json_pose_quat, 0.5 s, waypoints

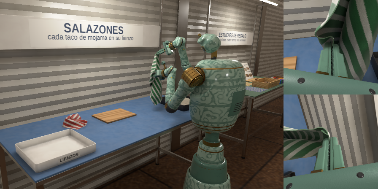R 579 -22 511, 83 30 -47, 49 -1 87, 2. L 551 36 323, 94 -14 -31, -22 -95 -22, 2. Base. Camera -795 1474 643, 70 -67 -24, -69 -73 2
{"right": {"position": [0.579, -0.022, 0.511], "rotation": [0.259, 0.554, 0.653, 0.447], "gripper": 0.002}, "left": {"position": [0.551, 0.036, 0.323], "rotation": [0.025, -0.795, 0.155, -0.585], "gripper": 0.002}, "base": [0.000, 0.000, 0.000]}

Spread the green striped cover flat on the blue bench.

{"right": {"position": [0.586, -0.035, 0.496], "rotation": [0.189, 0.550, 0.671, 0.459], "gripper": 0.000}, "left": {"position": [0.562, 0.066, 0.356], "rotation": [0.100, -0.792, 0.283, -0.532], "gripper": 0.000}}
